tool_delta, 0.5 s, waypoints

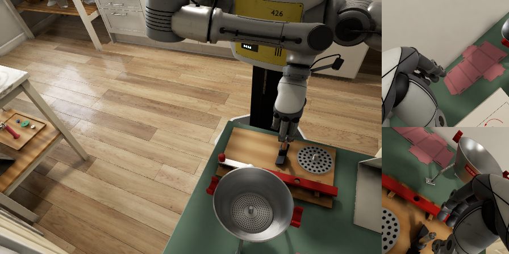R 192 553 437, 0 100 0, -44 0 -90, 29, tips 15 28 134, 26 73 135, 7 74 136, -10 43 71. L 404 338 219, 0 100 0, 58 0 82, 104, tips 9 10 133, 25 -112 135, 6 -113 135, -11 -113 131. Base. Camera 676, -11 75 65, 99 14 0

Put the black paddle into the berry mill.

R501502551500500500490t500505500i499497499m500496499r500500499 L500500500500500500500 B500500500
